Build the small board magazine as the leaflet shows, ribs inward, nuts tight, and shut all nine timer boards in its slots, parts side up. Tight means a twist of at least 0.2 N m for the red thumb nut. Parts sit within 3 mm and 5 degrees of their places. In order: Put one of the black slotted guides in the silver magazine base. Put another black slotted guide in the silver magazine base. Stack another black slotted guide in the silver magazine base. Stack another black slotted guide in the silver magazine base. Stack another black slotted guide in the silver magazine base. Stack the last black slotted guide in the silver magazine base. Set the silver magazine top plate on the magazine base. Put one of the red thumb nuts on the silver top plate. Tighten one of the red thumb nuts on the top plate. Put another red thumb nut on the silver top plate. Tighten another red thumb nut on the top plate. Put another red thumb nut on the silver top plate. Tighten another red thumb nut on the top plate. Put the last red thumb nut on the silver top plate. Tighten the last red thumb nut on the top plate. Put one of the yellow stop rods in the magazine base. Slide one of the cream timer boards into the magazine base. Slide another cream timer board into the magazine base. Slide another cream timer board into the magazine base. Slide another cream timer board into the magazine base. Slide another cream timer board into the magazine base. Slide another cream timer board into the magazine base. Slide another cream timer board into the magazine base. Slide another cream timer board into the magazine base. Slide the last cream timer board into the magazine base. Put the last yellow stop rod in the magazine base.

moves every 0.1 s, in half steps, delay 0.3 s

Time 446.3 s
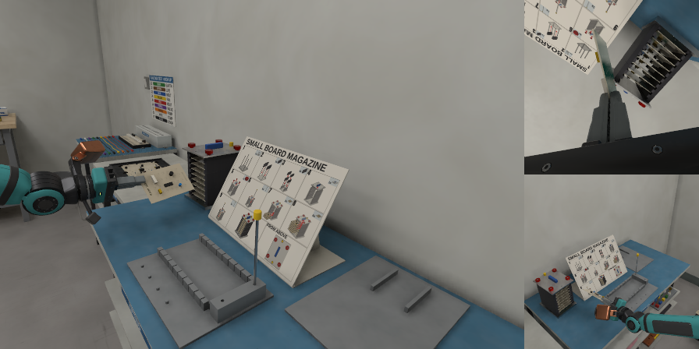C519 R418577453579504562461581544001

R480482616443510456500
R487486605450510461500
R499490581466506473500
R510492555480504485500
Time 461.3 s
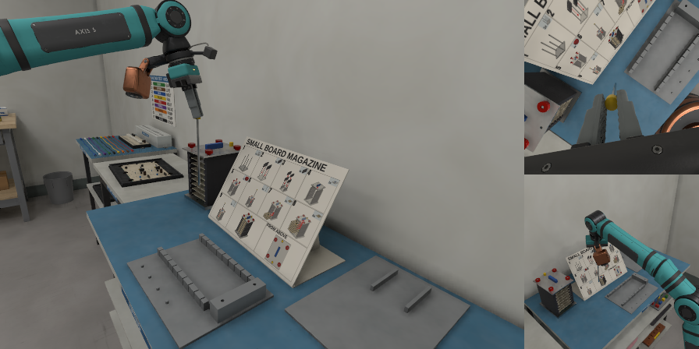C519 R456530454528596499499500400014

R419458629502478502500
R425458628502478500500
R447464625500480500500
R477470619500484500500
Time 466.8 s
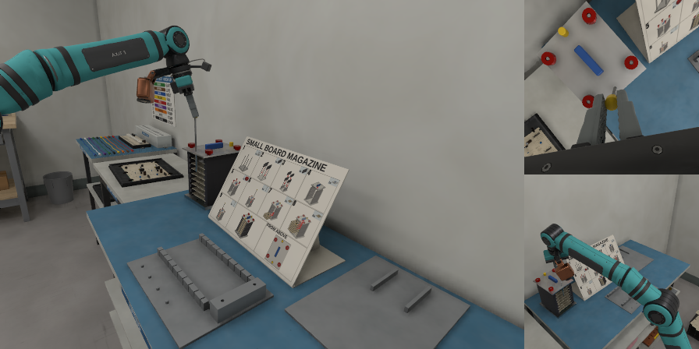C519 R445543501528596506522500402014

R499530496
hold
hold
R500498498
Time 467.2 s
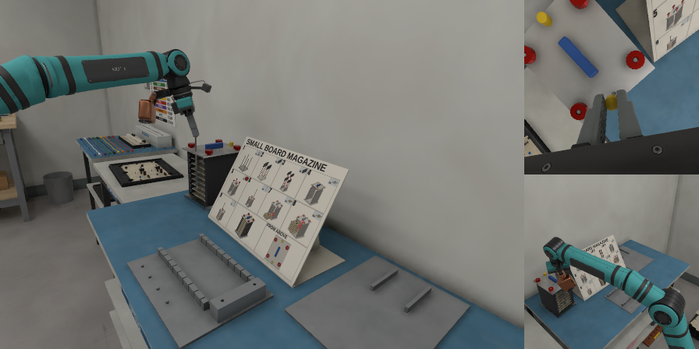C519 R445557501528596506522499402014

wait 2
R500500498
R500502498
R500506498
R499508496
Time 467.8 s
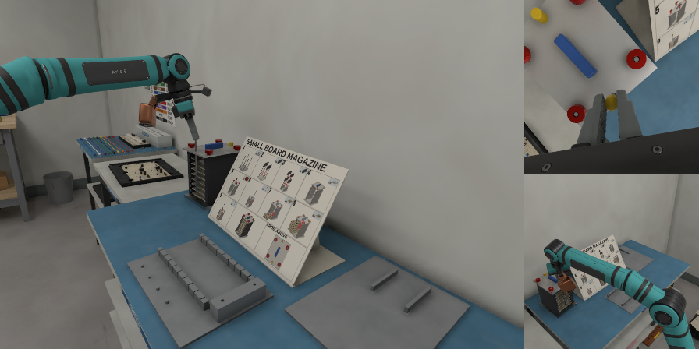C519 R445558501528596506522499402014

R497510496
R497510496
R500512498
R500512498
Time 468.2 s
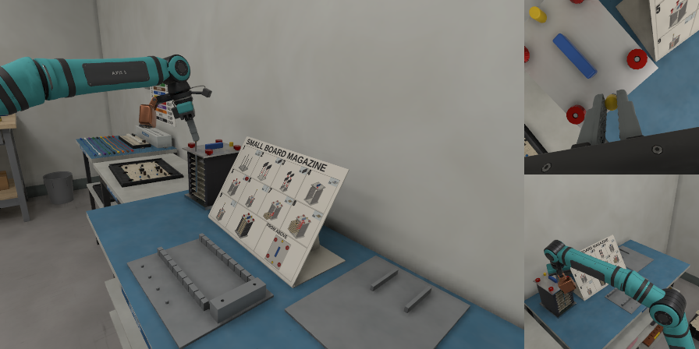C519 R445560501528596506522500402014

R500512498
R500510498
R500510498
R500510498
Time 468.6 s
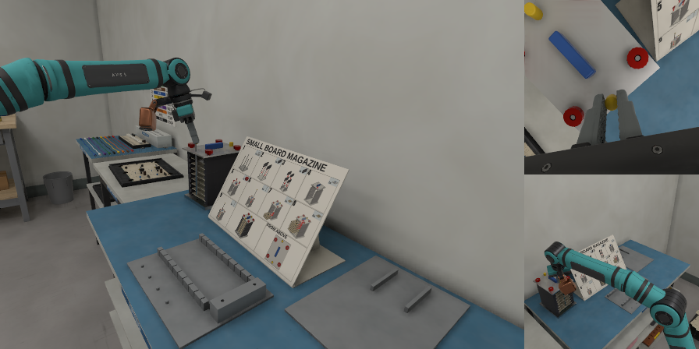C519 R445562501528596506522499402014

R500512498
R497512496
R499512496
R500510498
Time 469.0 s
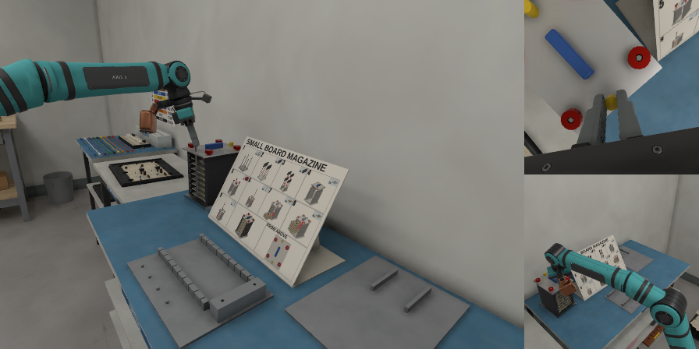C519 R445564501528596506522499402014

R500510498
R500510498
R500508498
hold
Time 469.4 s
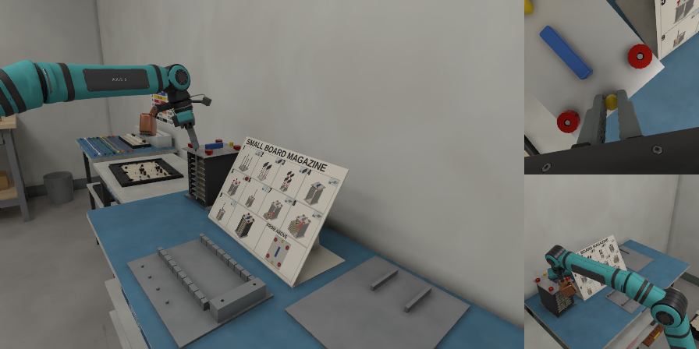C519 R445566501528596506522499402014

hold
hold
hold
R499498496500500500514
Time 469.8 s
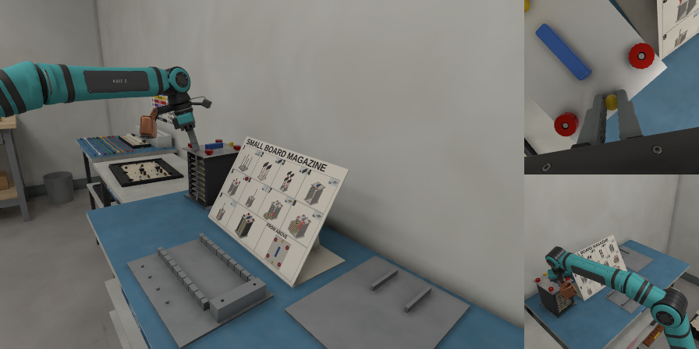C519 R445568501528596506522499402014

R499498496500500500512
hold
R498496498
hold
hold
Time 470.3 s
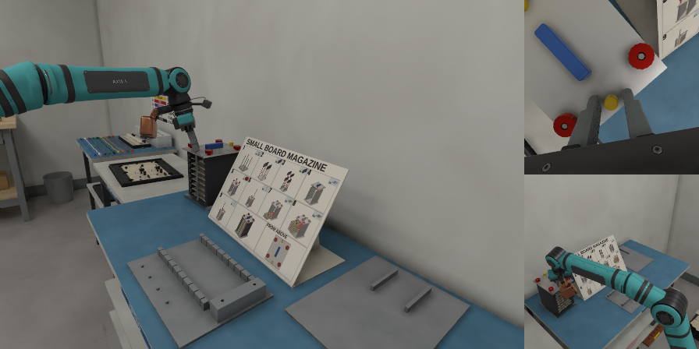C519 R445568501528596506522499402026

hold
hold
hold
R498496500
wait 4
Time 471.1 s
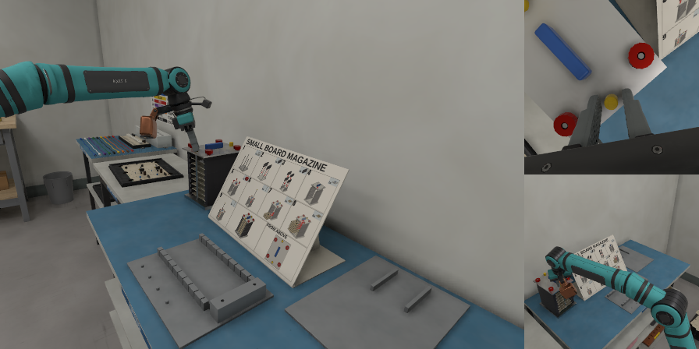C519 R445568501528596506522499402026

R495484497
R489466495
R483434494
R478406489
R471390470
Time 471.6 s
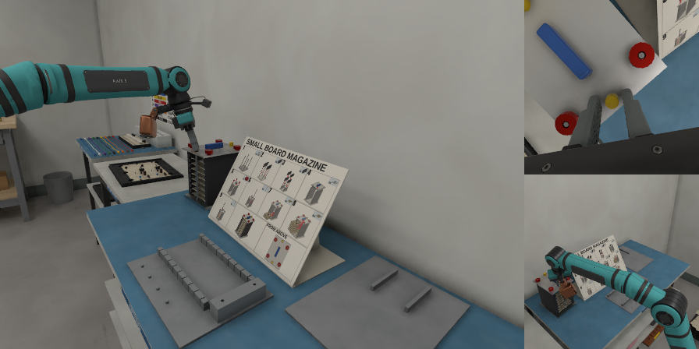C519 R445566501528596506522499402026

R464394449500500500540
R458416433500500500540
R456444432500500500540
R464478449500500500531
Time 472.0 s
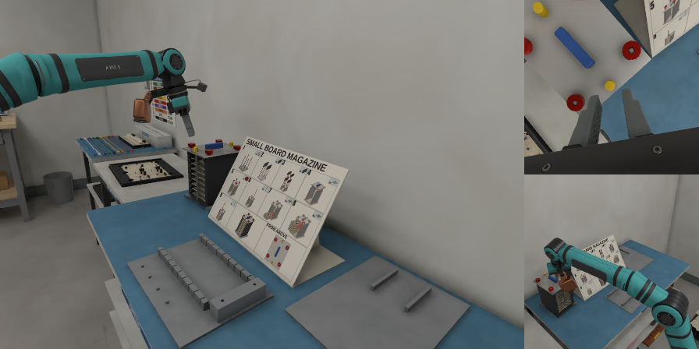C519 R440550498528596506522499402027

R477500467
R488510484
hold
hold
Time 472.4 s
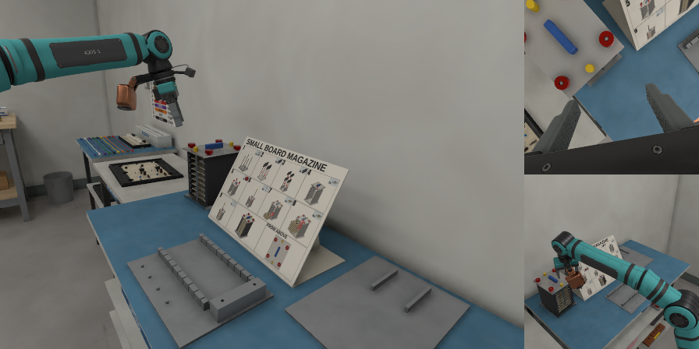C519 R434544489528596506522499403080

hold
hold
hold
hold
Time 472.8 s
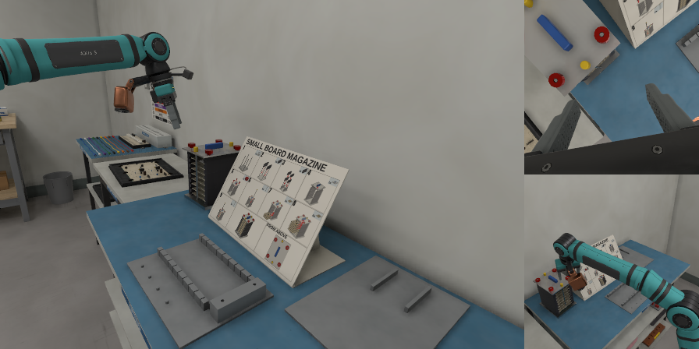C519 R434545488528596506522499403080

hold
hold
hold
hold
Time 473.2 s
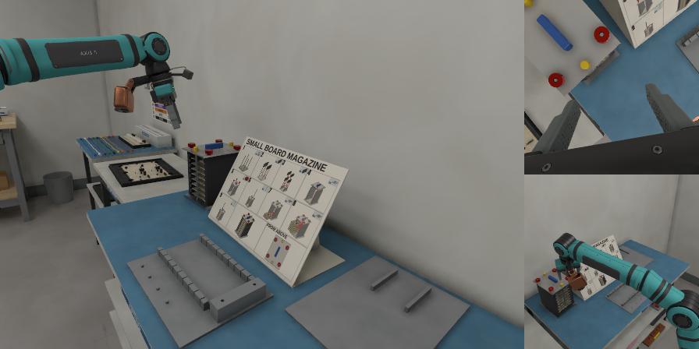C519 R434545488528596506522499402080

hold
hold
hold
hold
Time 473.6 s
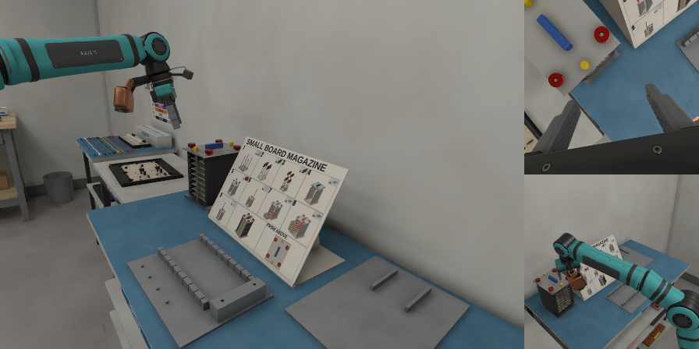C519 R434545488528596506522499402080

done
